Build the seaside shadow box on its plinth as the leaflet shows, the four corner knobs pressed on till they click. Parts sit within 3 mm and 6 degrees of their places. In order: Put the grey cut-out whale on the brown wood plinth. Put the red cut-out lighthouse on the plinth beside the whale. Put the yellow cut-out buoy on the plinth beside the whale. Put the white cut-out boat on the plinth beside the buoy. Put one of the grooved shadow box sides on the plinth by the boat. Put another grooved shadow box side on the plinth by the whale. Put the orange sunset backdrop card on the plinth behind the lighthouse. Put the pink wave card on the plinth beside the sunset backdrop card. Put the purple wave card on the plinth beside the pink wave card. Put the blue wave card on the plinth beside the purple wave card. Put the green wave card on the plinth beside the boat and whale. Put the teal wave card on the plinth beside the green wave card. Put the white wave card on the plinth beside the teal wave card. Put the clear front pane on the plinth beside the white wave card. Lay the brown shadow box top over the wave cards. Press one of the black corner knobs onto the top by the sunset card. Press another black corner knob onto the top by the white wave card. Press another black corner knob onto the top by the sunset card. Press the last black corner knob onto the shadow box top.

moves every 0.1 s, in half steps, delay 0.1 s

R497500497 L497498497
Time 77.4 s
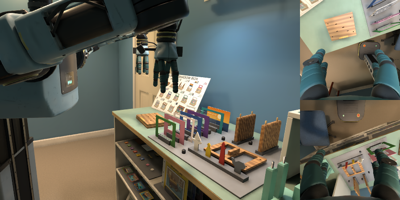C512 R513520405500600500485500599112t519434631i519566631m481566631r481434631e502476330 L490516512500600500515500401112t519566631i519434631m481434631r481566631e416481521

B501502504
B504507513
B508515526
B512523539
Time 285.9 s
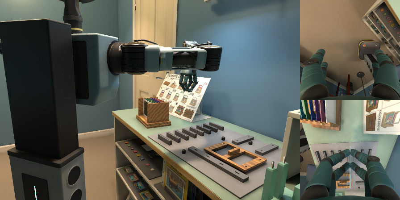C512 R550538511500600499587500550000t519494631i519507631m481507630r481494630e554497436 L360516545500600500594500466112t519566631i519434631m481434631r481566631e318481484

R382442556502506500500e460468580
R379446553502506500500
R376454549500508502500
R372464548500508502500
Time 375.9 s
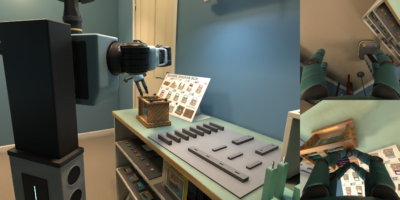C512 R492552546537593504487501599010t518485630i519511630m481507631r481496631e514497480 L360516545501600500594500466112t519566631i519434631m481434631r481566631e318482484

R501504498
hold
hold
R501500496
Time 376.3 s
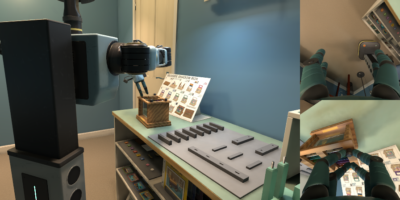C512 R492553546537593504487501599010t518485630i519511630m481507631r481496631e514498480 L360516545501600500594500466112t519566631i519434631m481434631r481566631e318482484

hold
hold
hold
Rt500505498i500492497m500491496r500509496
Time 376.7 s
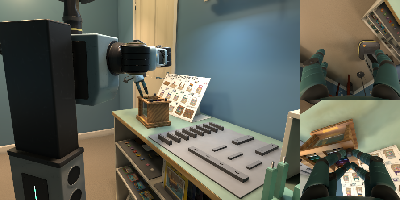C512 R492553546537593504487501599010t518485630i519511630m481507631r481496631e514498480 L360516545501600500594500466112t519566631i519434631m481434631r481566631e318482484

Rt500500501i500501500m500499500r500499500
Rt500498500i500502500m500502500r500498500
Rt500496500i500504500m500504500r500496500
Rt500492500i500507500m500512500r500488500
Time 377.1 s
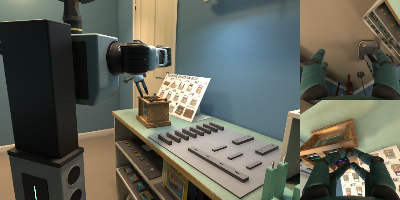C512 R492553546537593504487501599014t518484631i519513631m481509631r481494631e514498480 L360516545501600500594500466112t519566631i519434631m481434631r481566631e318482484

Rt500492500i500508500r500486500
Rt500497500i500505500m500509500
Rt500502500
hold
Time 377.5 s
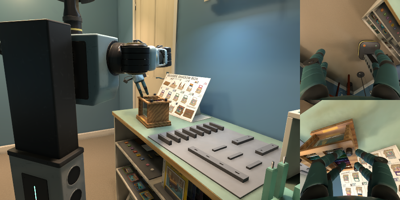C512 R492553546537593504487501599028t518477631i519520631m481519631r481481631e514498480 L360516545501600500594500466112t519566631i519434631m481434631r481566631e318482484

hold
R501496498m500501500r500499500
R501490498e496490501
R501484498
R501478498
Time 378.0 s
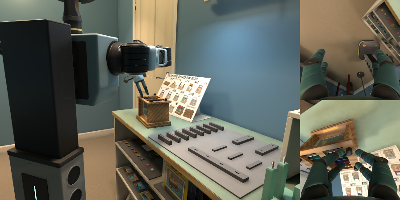C512 R492552546537593504487501599025t518479631i519520631m481521631r481479631e514497480 L360516545501600500594500466112t519566631i519434631m481434631r481566631e318482484

R501480498
R501484498
hold
hold
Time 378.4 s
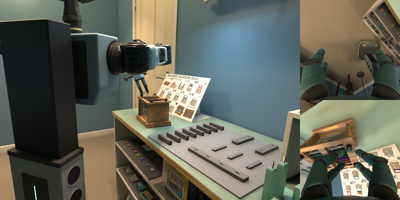C512 R492549546537593504487501599025t518479631i519520631m481521631r481479631e514495480 L360516545501600500594500466112t519566631i519434631m481434631r481566631e318482484

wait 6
R503500495
R502504493501502498500
R502508493
R502512493
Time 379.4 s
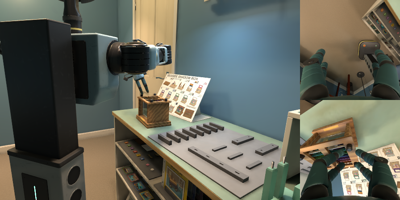C512 R492550546538593504488500599025t518479631i519520631m481521631r481479631e514495479 L360516545501600500594500466112t519566631i519434631m481434631r481566631e318482484

R503512495
R503510495
hold
hold
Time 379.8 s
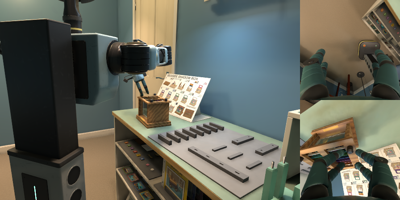C512 R492552546538592504488500599025t518479631i519520631m481521631r481479631e514496479 L360516545501600500594500466112t519566631i519434631m481434631r481566631e318482484

hold
Rt500504501i500496501m500495500r500506500
hold
Rt500505500i500496500m500495500r500506500
Rt500506500i500494500m500495500r500506500
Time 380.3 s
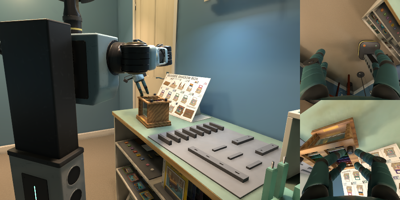C512 R492552546538593504488500599018t518483632i519517631m481517631r481484631e514496479 L360516545501600500594500466112t519566631i519434631m481434631r481566631e318482484

Rt500506500i500494500m500495500r500506500
Rt500506500m500495500r500506500
Rt500500499i500500499m500495500r500506500
R501500498m500495500r500506500
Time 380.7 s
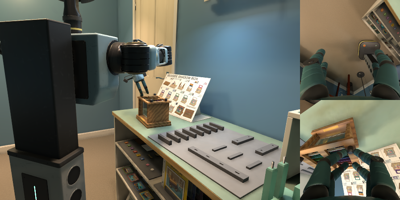C512 R492551545538593504488500599012t518487632i519516632m481512631r481490631e514496479 L360516545501600500594500466112t519566631i519434631m481434631r481566631e318482484

Rm500495500r500505500
Rm500495500
Rt500502500i500497499m500498499r500503499
Rt500505499i500492498m500494497r500507497
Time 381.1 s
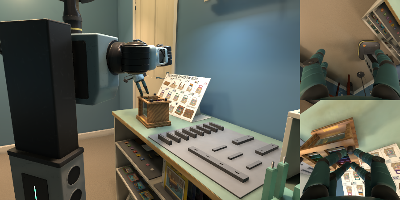C512 R492552546538593504488500599014t518486631i519516631m481508632r481494632e514496479 L360516545500600500594500466112t519566631i519434631m481434631r481566631e318482484

Ri500493498m500495497
Ri500493498m500494497r500507497
hold
Ri500493498r500507497
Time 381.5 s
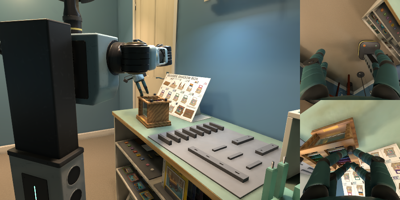C512 R492552546538593504488500599012t518487631i519515631m481507631r481495631e514496479 L360516545501600500594500466112t519566631i519434631m481434631r481566631e318482484

Rt500505498
Rm500493497
Rt500506497i500490496m500491496r500509495
Rt500507497i500488495m500489495r500511494
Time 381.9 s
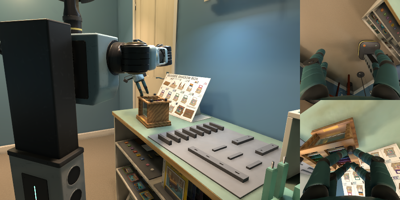C512 R492552546538593504488500599011t518488631i519515631m481507631r481495631e514496479 L360516545501600500594500466112t519566631i519434631m481434631r481566631e318482484

Rt500507497i500487495r500512494
R501502498
R501506498t500508497i500487495m500488494r500512494
R503512497
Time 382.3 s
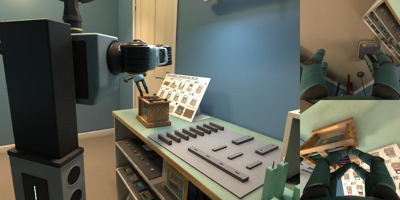C512 R492552546538593504488500599011t518488630i519514631m481507631r481496631e514497479 L360516545501600500594500466112t519566631i519434631m481434631r481566631e318482484

R503516497i500486495m500487494r500513494
R503518497t500509496i500484494m500486493r500515492
R503518497t500510496i500483493m500484492r500516491
Rt500511496i500481492m500482491r500518490
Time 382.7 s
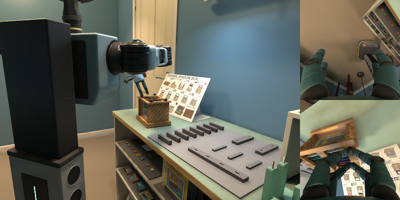C512 R492553546537593505488500599010t518488630i519514631m481507630r481496631e514497479 L360516545501600500594500466112t519566631i519434631m481434631r481566631e318481484

Rt501511496
R504510499
R503506497
R501500498
R500496498
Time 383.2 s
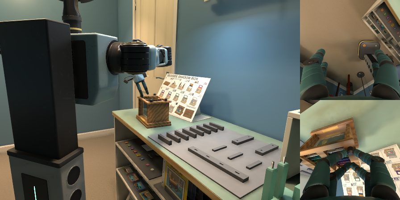C512 R492553546537593505488500599010t518488630i519514631m481507630r481496631e515497479 L360516545501600500594500466112t519566631i519434631m481434631r481566631e318481484

R500492498
R499490496
hold
hold
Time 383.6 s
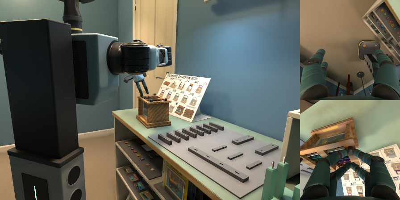C512 R492552546538593504488500599010t519488630i519514631m481507630r481496631e514497479 L360516545500600500594500466112t519566631i519434631m481434631r481566631e318481484

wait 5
R499496496
hold
hold
R500500498t500506498i500490496m500491496r500510495
R500502498t500501500i500501500m500499500r500499500
Rt500498500i500502500m500502500r500498500
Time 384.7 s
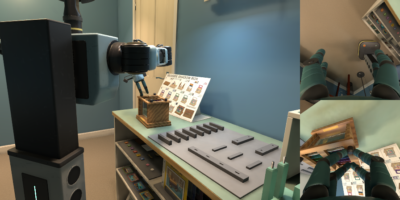C512 R492552546538592504488500599011t519488631i519514631m481507631r481496631e514497479 L360516545500600500594500466112t519566631i519434631m481434631r481566631e318482484

Rt500496500i500504500m500504500r500496500
Rt500490500i500508500m500512500r500486500
Rt500491500r500486500
Rt500495500i500502500m500509500
